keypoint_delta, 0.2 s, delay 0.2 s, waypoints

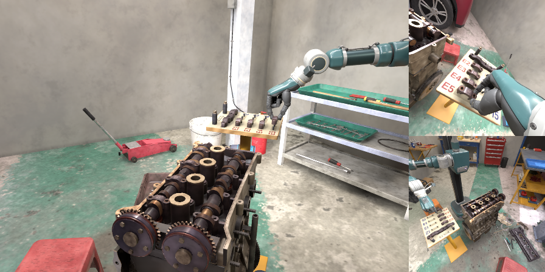R 256 309 967, -4 100 -6, -95 -2 32, 3, tips 15 33 124, 16 58 126, 7 45 63, -10 43 56, -22 42 51. Base. Camera 1102, 0 37 93, 100 -1 0

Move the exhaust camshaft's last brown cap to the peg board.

R501511501494500498503501495t504525490i505475489r500500500l501499501 B500500500
